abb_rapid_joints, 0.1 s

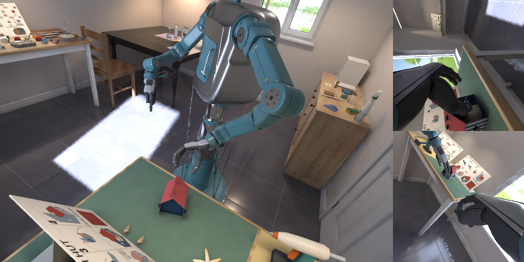R joints 31 24 -57 92 63 -50 -32, 378 1 123, -2 16 -99, 25 96 15, 0, tips 33 78 94, 29 110 121, 5 40 64. L joints -1 73 -73 113 -54 -61 76, 259 422 80, 40 58 -71, -86 51 -6, 60, tips 15 -10 124, 24 -84 126, 7 -84 126. Torso joints 501. Base. Camera 427 966 687, -26 -76 -59, -96 22 14
T_ROB_R: MoveAbsJ [30.9,24.0,-57.1,92.1,62.9,-50.5,-32.1], vmax, fine, tool0;
T_ROB_R: g_MoveTo 0.0;
T_ROB_R: Set_thumb [32.7,77.9,94.3];
T_ROB_R: Set_index [28.7,109.8,121.2];
T_ROB_R: Set_middle [5.4,40.1,63.6];
T_ROB_L: MoveAbsJ [-1.4,73.5,-73.4,112.6,-53.6,-60.7,75.6], vmax, fine, tool0;
T_ROB_L: g_MoveTo 59.6;
T_ROB_L: Set_thumb [15.1,-9.7,124.5];
T_ROB_L: Set_index [23.7,-84.1,125.7];
T_ROB_L: Set_middle [6.8,-84.5,125.6];
Set_torso [501.3];
Set_base [0.0,0.0,0.0];

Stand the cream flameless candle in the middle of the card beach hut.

Stop;
